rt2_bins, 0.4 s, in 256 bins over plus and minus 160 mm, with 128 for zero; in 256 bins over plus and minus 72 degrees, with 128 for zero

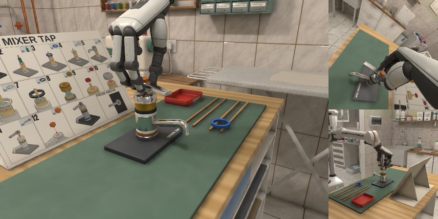R 603 357 164, -1 0 -100, 2 100 0, 21, tips 22 44 177, 34 87 179, 8 86 177, -14 61 79, -31 59 72. Camera 181 697 296, 68 -65 -35, -69 -72 -2

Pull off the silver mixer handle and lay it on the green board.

0 125 135 153 127 128 123 243 128 128 128 128 127 128 128 128 128 128 128 128 128 128 128
